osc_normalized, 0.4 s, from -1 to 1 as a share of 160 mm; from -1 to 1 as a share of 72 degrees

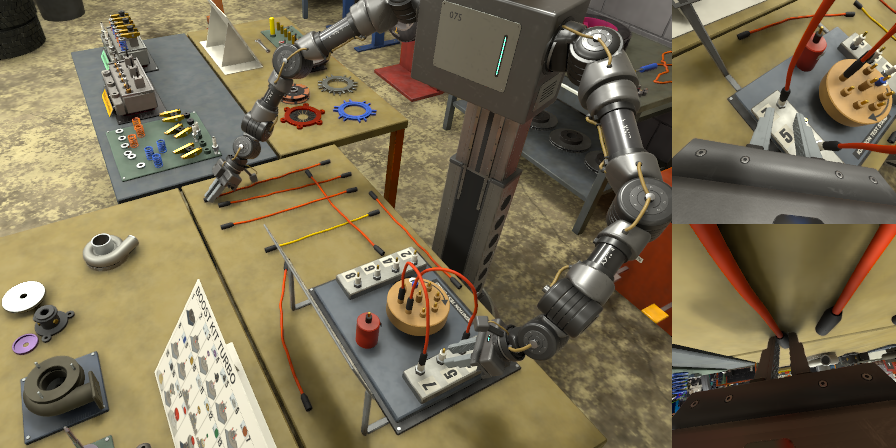R 587 -598 816, 68 -19 -70, 27 96 0, 15. L 613 361 956, 25 -64 -73, -93 -36 -1, 28. Base. Camera 1221 587 1876, -53 -51 -68, -70 71 2

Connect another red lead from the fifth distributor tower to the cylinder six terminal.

[-0.008, 0.036, 0.059, 0.012, 0.001, -0.006, 1.00, -0.086, 0.086, 0.099, 0.004, 0.003, -0.018, 0.50, 0.000, 0.000, 0.000]
